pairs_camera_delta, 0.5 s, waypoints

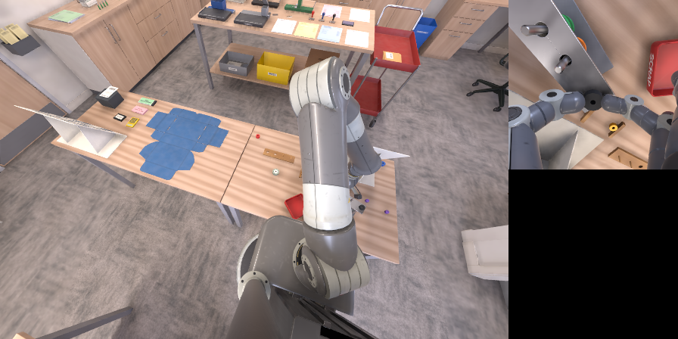R 396 100 862, -1 47 88, -97 22 -13, 18, tips 0 -22 157, 30 104 172, 0 19 159, -30 108 170. Base. Camera 1722, 0 -48 -88

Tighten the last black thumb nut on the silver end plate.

position x=-1 y=-1 z=+1 rotation rx=+0.0 ry=+12.8 rz=+22.9 grip=+6 thumb thumb_x=+0 thumb_y=-2 thumb_z=+0 index index_x=+0 index_y=+5 index_z=-3 middle middle_x=+0 middle_y=+3 middle_z=-1 ring ring_x=+0 ring_y=+0 ring_z=+0 | base forward=+0 left=+0 turn_left=+0.0
